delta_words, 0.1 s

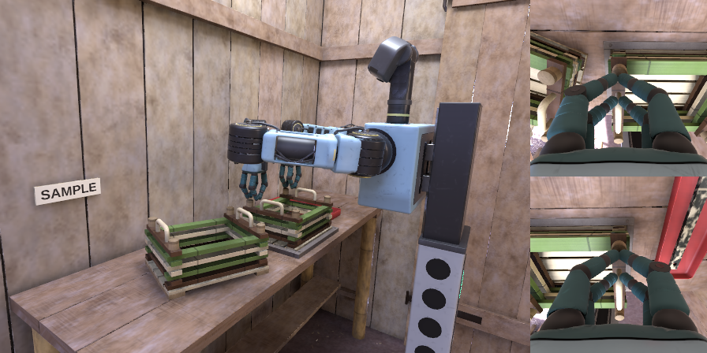R 108 278 1303, 0 100 0, 57 0 82, 0, tips 19 -6 132, 19 8 132, -19 9 131, -19 -9 131. L -28 277 1104, 0 100 0, 56 -1 83, 0, tips 19 7 131, 19 -9 131, -19 -9 131, -19 7 131. Base. Camera 437, 1 19 98, 100 -4 0

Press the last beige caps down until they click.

R down 3 away 1t500501500i500496499m500496500r500504500 L down 3t500498500i500503500m500503500r500498500 B500500500
